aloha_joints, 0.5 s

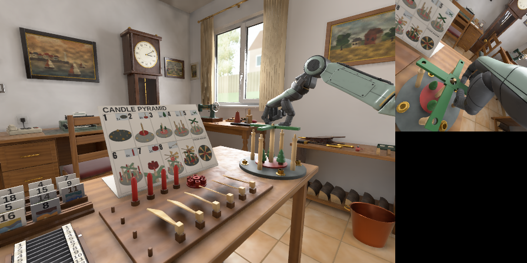R joints -15 -5 127 4 -84 -3, 491 146 166, 0 2 -100, 94 34 1, 7, tips 23 38 128, 25 73 130, 8 55 76, -14 52 68. Torso joints 702. Camera -105 724 273, 92 -35 -16, -35 -94 -1
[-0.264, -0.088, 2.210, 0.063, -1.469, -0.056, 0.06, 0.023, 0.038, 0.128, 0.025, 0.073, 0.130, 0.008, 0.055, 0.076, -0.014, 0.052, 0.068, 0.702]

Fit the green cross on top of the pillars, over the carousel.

[-0.262, -0.103, 2.189, 0.066, -1.427, -0.051, 0.00, 0.024, 0.051, 0.123, 0.026, 0.060, 0.124, 0.008, 0.054, 0.076, -0.014, 0.052, 0.068, 0.702]
